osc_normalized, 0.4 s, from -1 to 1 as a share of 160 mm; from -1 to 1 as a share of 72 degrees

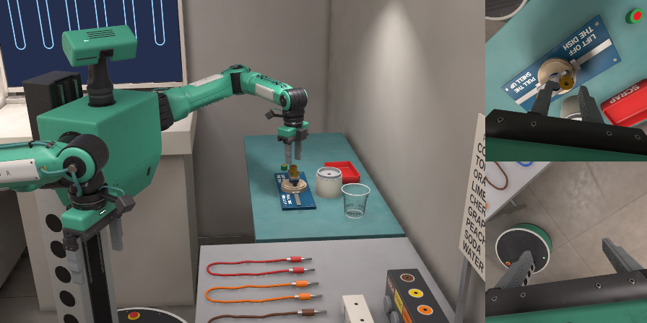R 424 -549 255, 0 0 -100, 0 -100 0, 110. L 514 391 113, 0 0 -100, 36 93 0, 40. Base. Camera 1022 -1252 812, -36 85 -38, 92 38 -2

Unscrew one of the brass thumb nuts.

[0.000, 0.000, 0.000, 0.000, 0.000, 0.000, -1.00, -0.001, -0.001, -0.043, 0.001, -0.001, -0.025, 0.37, 0.000, 0.000, 0.000]
